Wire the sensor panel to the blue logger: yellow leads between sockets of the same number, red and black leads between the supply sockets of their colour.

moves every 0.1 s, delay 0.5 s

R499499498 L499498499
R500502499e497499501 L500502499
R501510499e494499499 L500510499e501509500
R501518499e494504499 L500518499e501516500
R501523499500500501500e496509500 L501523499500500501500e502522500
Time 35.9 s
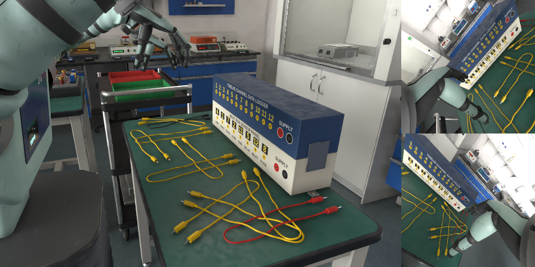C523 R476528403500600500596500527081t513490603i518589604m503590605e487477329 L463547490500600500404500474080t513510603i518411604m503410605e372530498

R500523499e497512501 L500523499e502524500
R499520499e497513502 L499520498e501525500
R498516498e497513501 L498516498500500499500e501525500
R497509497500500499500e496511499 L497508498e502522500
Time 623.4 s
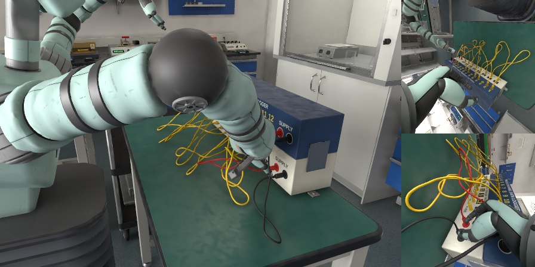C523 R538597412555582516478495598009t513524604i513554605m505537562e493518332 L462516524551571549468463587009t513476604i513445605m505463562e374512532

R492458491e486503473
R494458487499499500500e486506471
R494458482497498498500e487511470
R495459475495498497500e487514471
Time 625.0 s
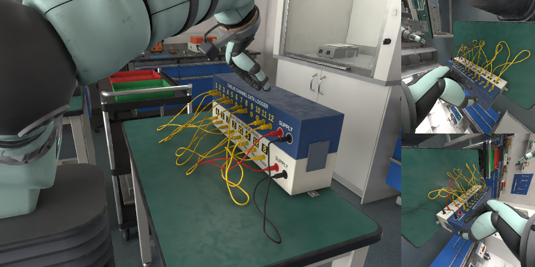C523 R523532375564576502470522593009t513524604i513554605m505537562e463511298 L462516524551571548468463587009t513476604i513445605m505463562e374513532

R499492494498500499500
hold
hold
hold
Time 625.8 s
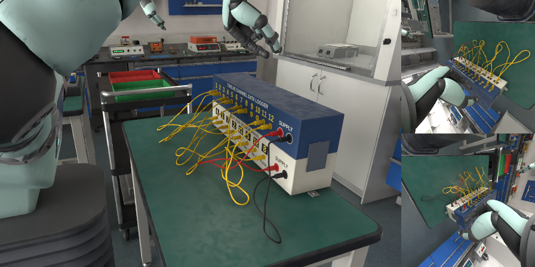C523 R522516359570571496468537587009t513524604i513554605m505537562e460512296 L462516524551571549468463587009t513476604i513445605m505463562e374513532

R501532532508502504500
R500535536509503505500
R500536537509503505500
R500537537510503505500
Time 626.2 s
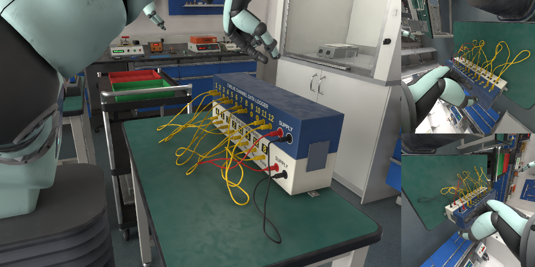C523 R522520363569573497469534589009t513524604i513554605m505537562e460512296 L462516524551571549468463587009t513476604i513445605m505463562e374513532

R501537536510503505500
R501537536510503505500
R501537536509503504500
R501537534509503503500
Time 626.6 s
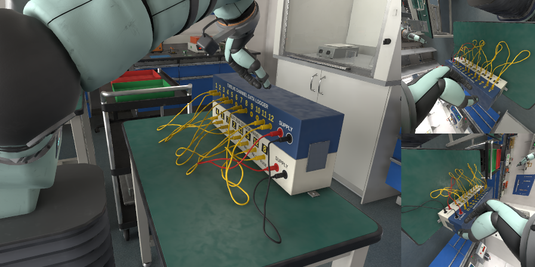C523 R524535378564577502471521593009t513524604i513554605m505537562e464513298 L462516524551571549468463587009t513476604i513445605m505463562e374513532

R501538529508502503500
R501540523506501502500
R503540516
R505539510502500501500e516506518
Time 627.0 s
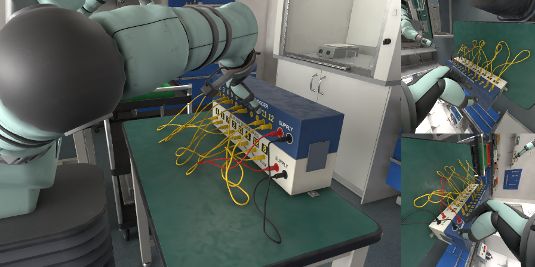C523 R525552394558581510475506597009t513524604i513554605m505537562e471513303 L462516524551571549468463587009t513476604i513445605m505463562e374513532

R507538506e515507517
R509535505e515513514
R511531504500500499500e515517513
R513527504e514520511
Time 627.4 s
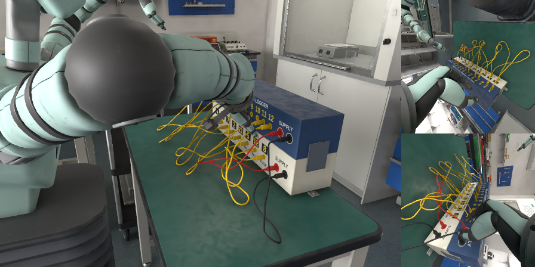C523 R526570407556582516478496597009t513524604i513554605m505537562e479515311 L462516524551571549468463587009t513476604i513445605m505463562e374513532

R515521504e512516512
R516517505e511513514
R515513506e509510514
R514510505
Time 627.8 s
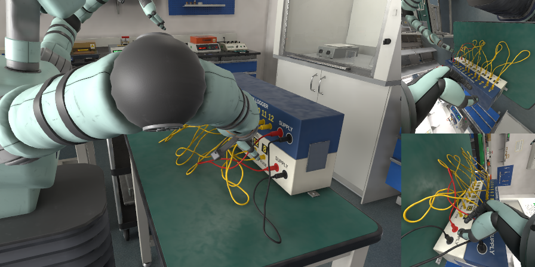C523 R530587410555582517478495597009t513524604i513554605m505537562e486519318 L462516524551571548468463587009t513476604i513445605m505463562e374513532

R511508503
R507509502
R505508502
R504506501
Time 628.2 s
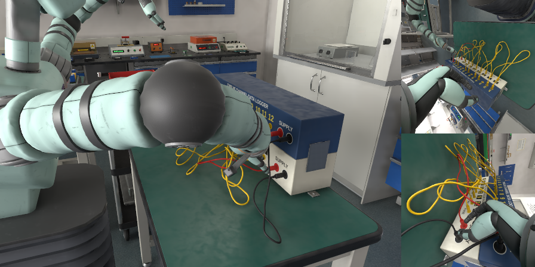C523 R537596412555582517478495597009t513524604i513554605m505537562e492526323 L462516524551571549468463587009t513476604i513445605m505463562e374513532

R503504500
R501502500
hold
hold
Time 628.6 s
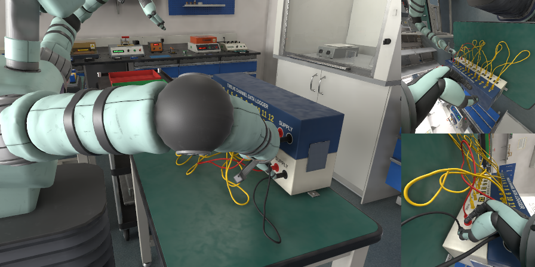C523 R542601414555582517478495597009t513524604i513554605m505537562e494530327 L462516524551571548468463587009t513476604i513445605m505463562e374512532

hold
Rt500504500i500496500
hold
Ri500496500
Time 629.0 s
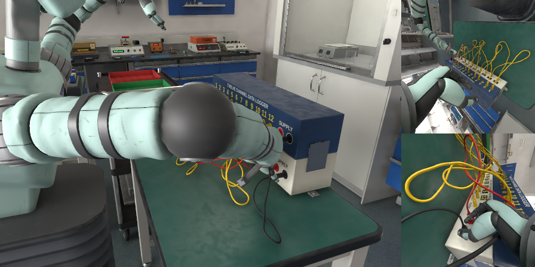C523 R544603414555582517478495597009t513524604i513554605m505537562e495533328 L462516524551571548468463587009t513476604i513445605m505463562e374512532

Rt500503500i501496500
Rt500503500i501496500
Rt500503500i501496500
Rt500504500i500496500
Rt500499500i500497500
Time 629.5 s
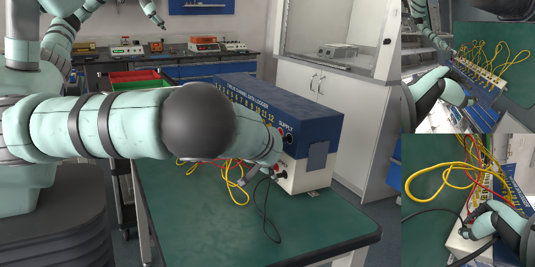C523 R544603414555582517478495597004t513527604i513551605m505537562e495533328 L462516524551571548468463587009t513476604i513445605m505463562e374512532

Rt500503499i500496499m500500499
Rt500507497i501492496m500500497
Rt501510497i502491496
Rt501510497i502490496m500500497
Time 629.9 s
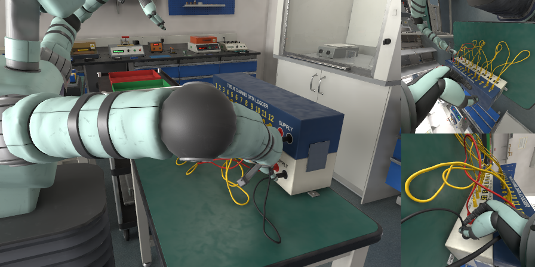C523 R544603414555582517478495597000t513530604i514548606m505537562e495533328 L462516524551571548468463587009t513476604i513445605m505463562e374512532

Rt501510497m500500497
hold
Rt501510497m500500497
hold
R499499500m500500498
R501499501500501500500m500500498
R503499502
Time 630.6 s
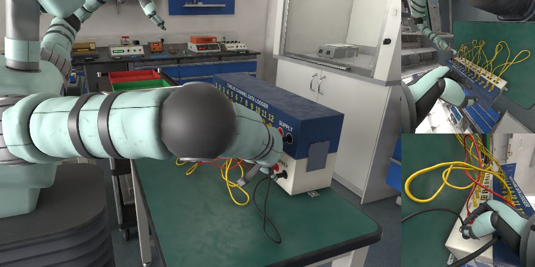C523 R544603414555582517478495597000t513531604i514546605m505537558e495533328 L462516524551571548468463587009t513476604i513445605m505463562e374512532

R505499502
R507499502i501490496m500501498
R508499502
R508500502
hold
R508500501
